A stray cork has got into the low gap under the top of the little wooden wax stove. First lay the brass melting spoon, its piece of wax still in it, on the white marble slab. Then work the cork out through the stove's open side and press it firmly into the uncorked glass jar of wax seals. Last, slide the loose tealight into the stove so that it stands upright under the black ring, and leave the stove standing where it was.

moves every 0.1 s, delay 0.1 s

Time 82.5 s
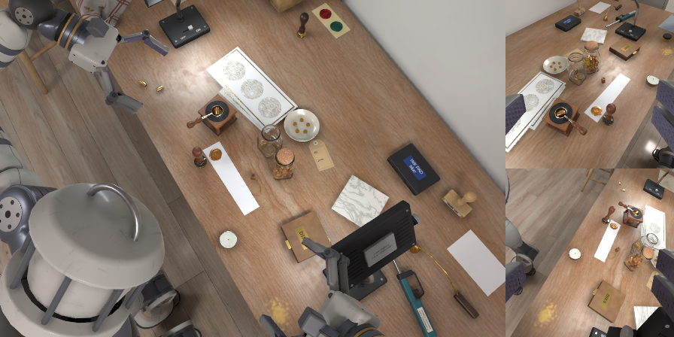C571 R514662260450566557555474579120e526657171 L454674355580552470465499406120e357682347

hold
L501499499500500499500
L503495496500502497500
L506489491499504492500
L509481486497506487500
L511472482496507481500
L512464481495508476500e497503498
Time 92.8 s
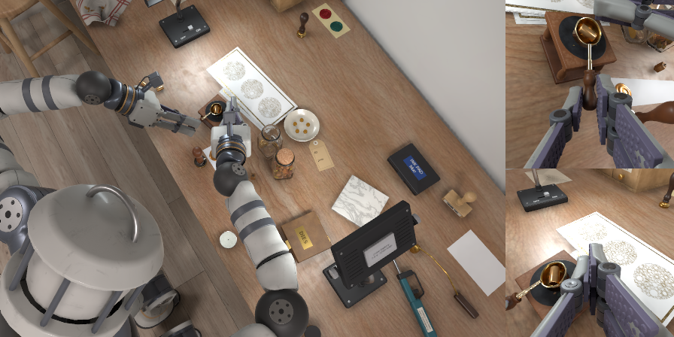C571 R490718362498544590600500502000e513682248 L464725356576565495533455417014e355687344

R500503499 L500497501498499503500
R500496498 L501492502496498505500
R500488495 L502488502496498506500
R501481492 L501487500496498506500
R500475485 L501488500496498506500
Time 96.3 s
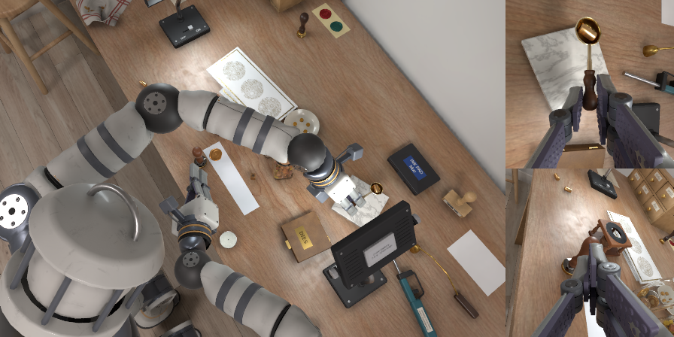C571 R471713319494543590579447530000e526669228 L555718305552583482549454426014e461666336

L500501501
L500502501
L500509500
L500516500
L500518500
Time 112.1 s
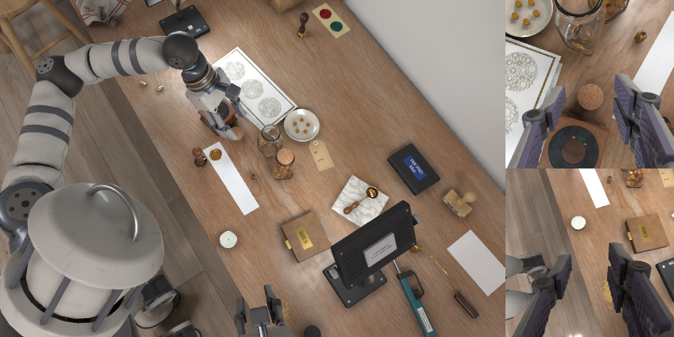C571 R502684252488581558598500519038e517656154 L491718353540589478452500413050e403686364

L500500500
hold
L501503500
L502511498
L502517498
L502516498
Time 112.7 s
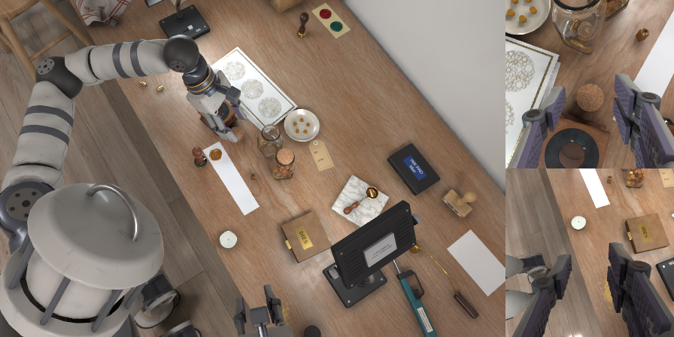C571 R502684252488581558598500519038e517656154 L491720353540589478451500413050e403686363

L501514499
L501512499
L500509500
hold
L500501500
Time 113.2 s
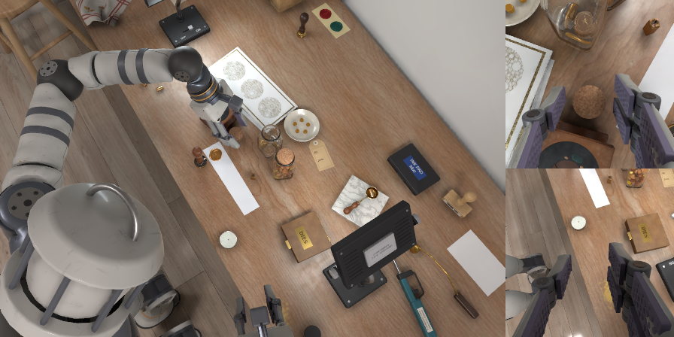C571 R502684252488581558598500519038e517656154 L492728352540589478451500413050e402689363

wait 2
L500500500500500500460
L500500500500500500460
L500500500500500500460
hold
L500500500500500500460
L500500500500500500490
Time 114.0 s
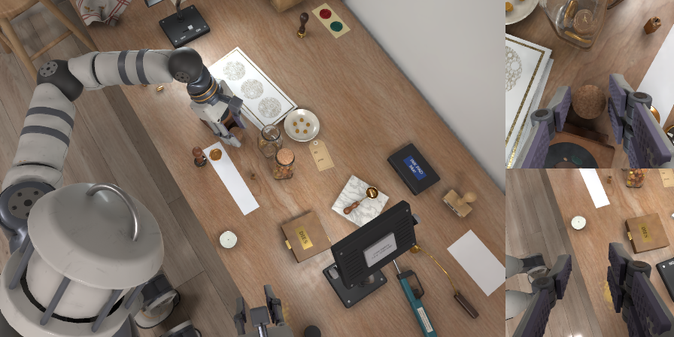C571 R502684252488581558598500519038e517656154 L492728352540589478451500413034e402689363

L500496500500500500490
L500486500500500500490
L500476499500499500500
L502471498500497500500
L505470495500492500500
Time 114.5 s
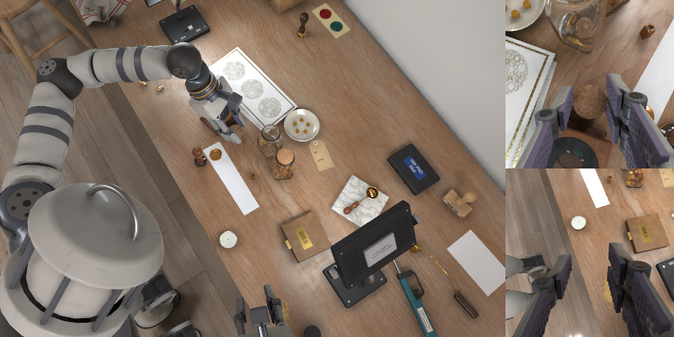C571 R502684252488581558598500519038e517656154 L492722352540589478452500412034e403687363

L510471492500484500500
L513473489500477500500
L514473487500473500500e520492500
L515473486499472500500e524492499
L514474487499473500500e528489497
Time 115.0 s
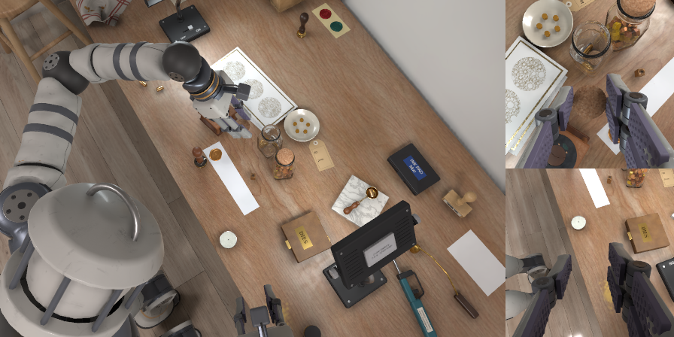C571 R502684252488581558598500519038e517656154 L497707347545589492482501402034e410682364

L513477489500477499500
L510483492500482500500
L506490495500488500500
hold
L500499499
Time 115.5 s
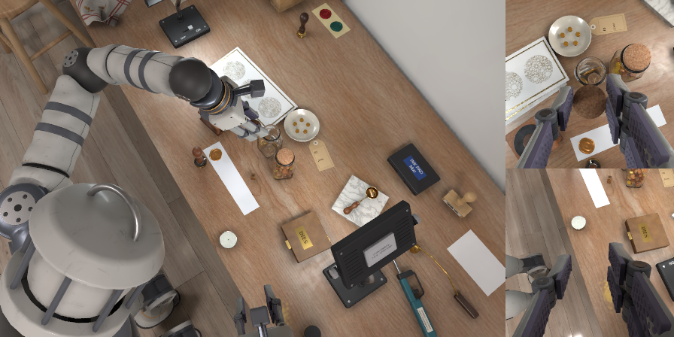C571 R502684252488581558598500519038e517656155 L502697342544589508519500402034e421676362

hold
hold
L510503502
L519505503
L523507504
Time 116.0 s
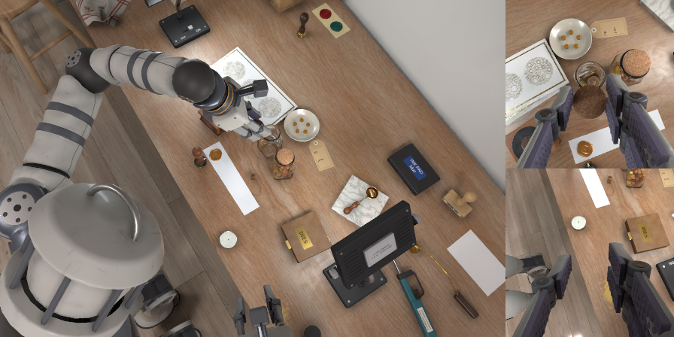C571 R502683252489581558598500519038e517656154 L505697343544589509520500402034e423676362

L520508504
L513510503
L506511501
L502510500
L500508500
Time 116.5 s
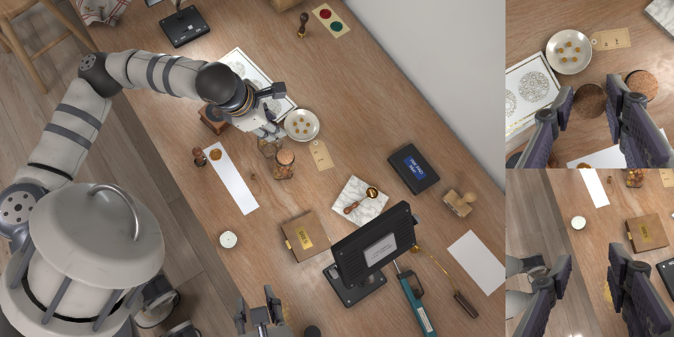C571 R502684252488581558598500519038e517656154 L512702344545589509520500402034e428677360

L500507500
L500507500
hold
hold
hold
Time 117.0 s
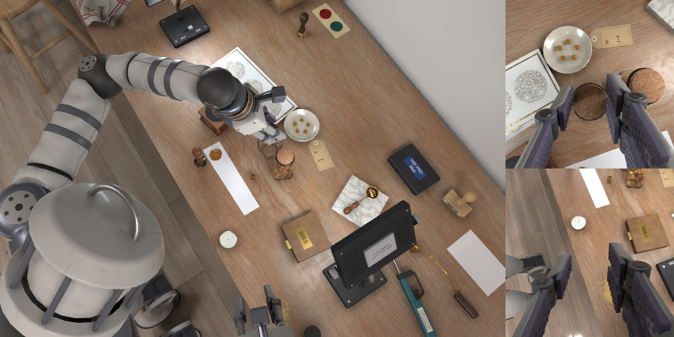C571 R502684252488581558598500519038e517656154 L512705344545589509519500402034e427679360

L500500500500500500512
hold
hold
hold
hold
hold
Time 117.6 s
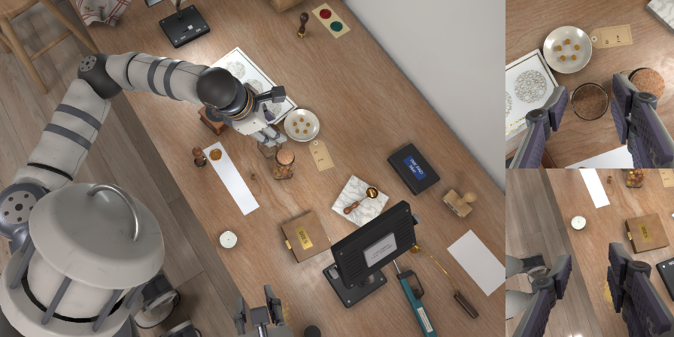C571 R502684252488581558598500519038e517656154 L512705344545589509520500402046e427679360

L500496500
L500489500
L503487502
L508493504
L509498505
L505500503
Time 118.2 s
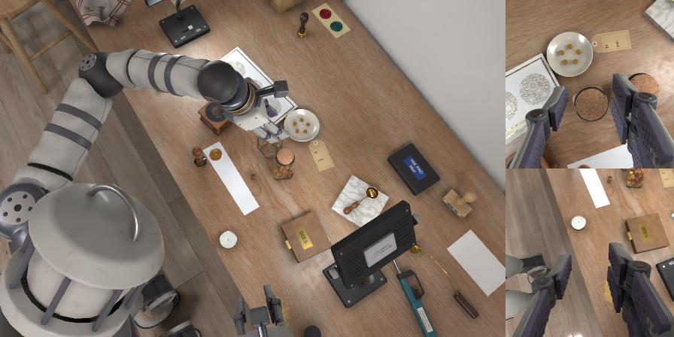C571 R502684252488581558598500519038e517656154 L513701345545589509519500402046e429677360

hold
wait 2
L500501500500500500460
L500500500500500500460
L500500500500500500460
hold
